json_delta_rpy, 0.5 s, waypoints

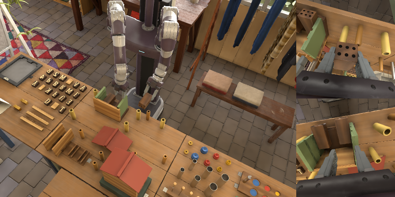R 454 94 190, 5 -3 -100, -3 100 -3, 44. L 361 251 175, 59 -9 -80, 1 99 -11, 48. Base. Camera 1193 628 1352, -55 -25 -80, -49 87 6

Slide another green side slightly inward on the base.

{"right": {"position": {"x": -2.6, "y": 29.6, "z": -5.1}, "rotation": {"roll": 0.3, "pitch": -0.1, "yaw": 0.1}}, "left": {"position": {"x": 0.1, "y": 0.6, "z": 0.0}, "rotation": {"roll": -0.1, "pitch": -0.1, "yaw": 0.0}, "grip": 0.42}}
